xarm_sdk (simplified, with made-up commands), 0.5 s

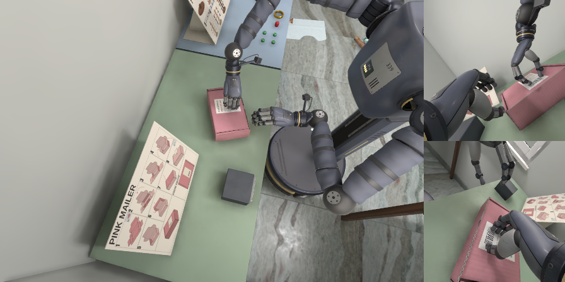R 555 -88 88, 1 4 -100, 2 100 4, 31, tips 16 23 124, 21 69 125, 4 70 125, -12 71 122, -28 72 109. L 469 37 141, 70 -9 -71, -70 10 -71, 52, tips 15 -13 124, 21 -80 125, 4 -80 125, -13 -81 121, -28 -83 109. Base. Camera 696 470 973, -3 -38 -92, -100 6 1
right.set_servo_cartesian([554.5, -87.5, 87.7, 177.9, 0.4, 179.1])
right.set_gripper_position(277)
right.move_thumb(16.0, 23.4, 123.8)
right.move_index(20.8, 69.3, 125.0)
right.move_middle(4.1, 69.9, 125.2)
right.move_ring(-12.3, 70.8, 121.8)
right.move_little(-28.0, 72.1, 109.0)
left.set_servo_cartesian([468.8, 36.9, 141.2, -134.9, 0.5, -97.5])
left.set_gripper_position(460)
left.move_thumb(15.3, -13.1, 124.1)
left.move_index(21.1, -80.2, 125.5)
left.move_middle(3.9, -79.9, 125.0)
left.move_ring(-12.5, -80.7, 121.5)
left.move_little(-27.6, -82.7, 109.2)
base.move(0.0, 0.0, 0.0)

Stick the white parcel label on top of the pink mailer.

right.set_servo_cartesian([572.1, -87.2, 102.5, 177.9, 0.0, 179.2])
right.set_gripper_position(271)
right.move_thumb(15.0, 24.4, 124.0)
right.move_index(20.8, 68.8, 125.1)
right.move_middle(4.1, 69.7, 125.3)
right.move_little(-27.9, 72.0, 109.0)
left.set_servo_cartesian([466.5, 74.1, 146.6, -138.1, -0.2, -100.6])
left.set_gripper_position(850)
left.move_thumb(15.2, 11.8, 122.8)
left.move_index(21.1, -105.8, 123.8)
left.move_middle(3.8, -106.2, 125.2)
left.move_ring(-12.6, -107.2, 121.6)
left.move_little(-27.4, -102.2, 103.5)
